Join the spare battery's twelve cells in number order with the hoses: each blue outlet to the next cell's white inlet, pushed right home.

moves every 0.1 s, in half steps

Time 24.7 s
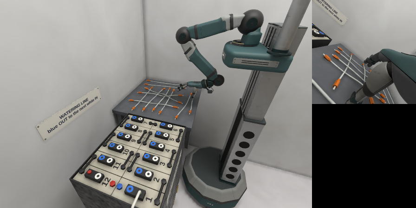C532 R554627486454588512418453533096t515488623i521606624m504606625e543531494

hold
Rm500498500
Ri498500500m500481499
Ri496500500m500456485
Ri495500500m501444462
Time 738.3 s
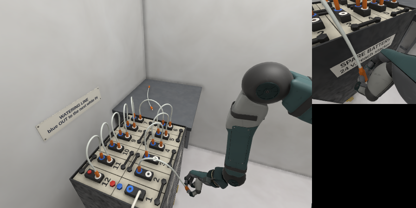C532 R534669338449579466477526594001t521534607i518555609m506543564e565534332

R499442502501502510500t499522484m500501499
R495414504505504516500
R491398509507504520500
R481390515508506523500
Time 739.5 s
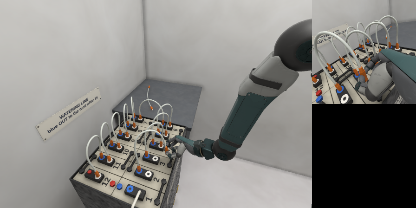C532 R507627358416552482481504598001t520534606i518556609m506544563e574515330

R463552535505504516500
R483546518503502511500i507472476m500501499
R496532507
R503518504501502503500
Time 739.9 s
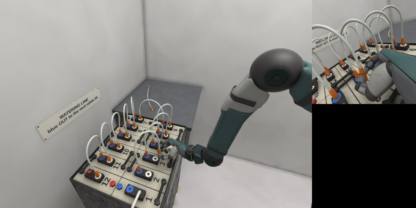C532 R502635363412545485483500599001t520534606i518556609m506545562e569528334

hold
hold
R500498500
R498500499502500501500
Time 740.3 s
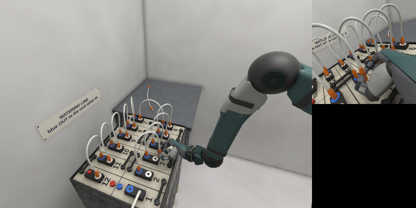C532 R502636363412544485483500599002t520534606i518556609m506545562e569529334

R495502502506498501500t498522485i507472475
R489504503512496504500
R485506506518496505500
R483508507519496506500
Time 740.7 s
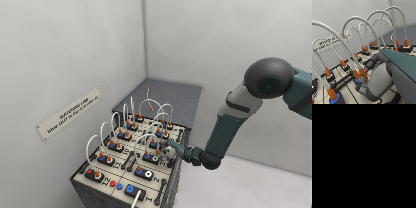C532 R499637364411543487481490598002t518534606i519556609m506545562e568533335

R483508507518496505500
R486506504516496504500
R490504501512498502500
R495502502506498501500
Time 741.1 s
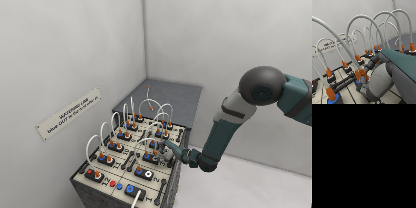C532 R497638364410542489479480596001t516535606i519556610m506545562e566538335

hold
R499500502502500501500
hold
hold
